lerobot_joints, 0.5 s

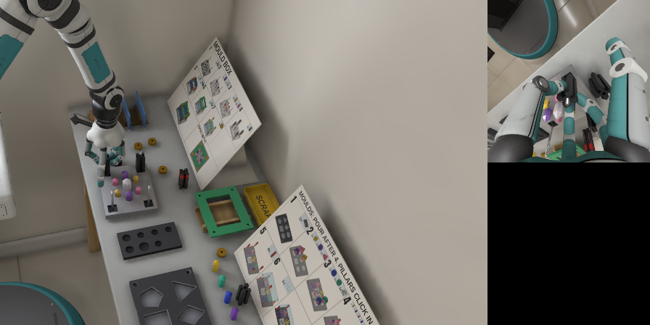R joints -27 38 123 1 21 30, 423 190 81, -3 -1 -100, 100 -6 -3, 20, tips 0 -19 146, 89 -29 145, 9 15 145, -9 15 146, -89 -29 145. Torso joints 780. Base. Camera 204 -952 1335, 36 60 -72, 92 -36 15
{"j1.pos": -27.3, "j2.pos": 37.8, "j3.pos": 123.0, "j4.pos": 0.9, "j5.pos": 21.0, "j6.pos": 29.6, "grip.pos": 13, "thumb_x.pos": 0.0, "thumb_y.pos": -19.0, "thumb_z.pos": 146.2, "index_x.pos": 88.7, "index_y.pos": -28.9, "index_z.pos": 145.2, "middle_x.pos": 9.3, "middle_y.pos": 15.2, "middle_z.pos": 145.1, "ring_x.pos": -9.4, "ring_y.pos": 14.8, "ring_z.pos": 146.3, "little_x.pos": -88.9, "little_y.pos": -29.0, "little_z.pos": 145.4, "t1.pos": 780.0, "forward.pos": 0.0, "left.pos": 0.0, "turn_left.pos": 0.0}

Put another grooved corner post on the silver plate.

{"j1.pos": -27.3, "j2.pos": 39.4, "j3.pos": 122.6, "j4.pos": 1.1, "j5.pos": 19.9, "j6.pos": 29.3, "grip.pos": 11, "thumb_x.pos": 0.0, "thumb_y.pos": -20.1, "thumb_z.pos": 146.2, "index_x.pos": 88.6, "index_y.pos": -29.0, "index_z.pos": 145.3, "middle_x.pos": 9.7, "middle_y.pos": 16.1, "middle_z.pos": 145.3, "ring_x.pos": -9.3, "ring_y.pos": 15.9, "ring_z.pos": 146.3, "little_x.pos": -88.8, "little_y.pos": -29.1, "little_z.pos": 145.5, "t1.pos": 780.0, "forward.pos": -0.3, "left.pos": -0.2, "turn_left.pos": 0.0}
